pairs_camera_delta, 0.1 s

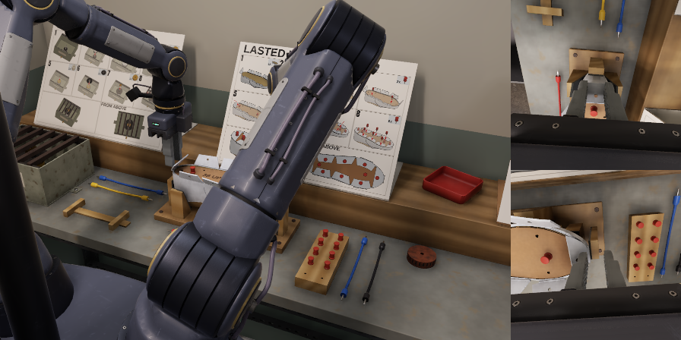R 63 30 1079, -1 87 49, 92 20 -34, 22. L -187 -28 1175, -1 87 49, 40 -44 80, 22. Base. Camera 689, 1 -87 -49

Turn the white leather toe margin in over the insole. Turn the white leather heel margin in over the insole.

R: position x=-6 y=+5 z=+6 rotation rx=+0.0 ry=+0.0 rz=+0.1 grip=+1 | L: position x=+9 y=+9 z=+1 rotation rx=+0.0 ry=+0.1 rz=-0.1 | base forward=+0 left=+0 turn_left=+0.0
